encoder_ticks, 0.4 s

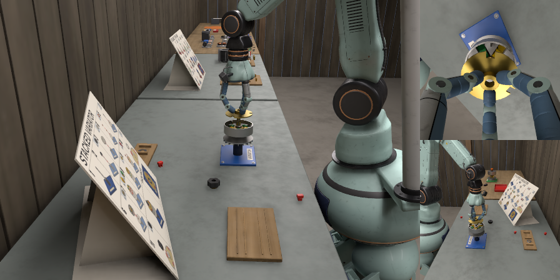R joints 27 -5 127 6 52 28, 274 -143 159, -4 1 -100, 52 -85 -3, 19, tips 0 -18 147, 15 9 146, -15 8 146. Torso joints 192. Base. Camera 306 1012 512, 5 -93 -37, -100 -5 0
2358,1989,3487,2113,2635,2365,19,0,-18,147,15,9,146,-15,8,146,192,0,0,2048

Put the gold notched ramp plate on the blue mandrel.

2357,1995,3494,2119,2623,2361,5,-1,-6,141,7,2,142,-3,-3,138,192,0,0,2048
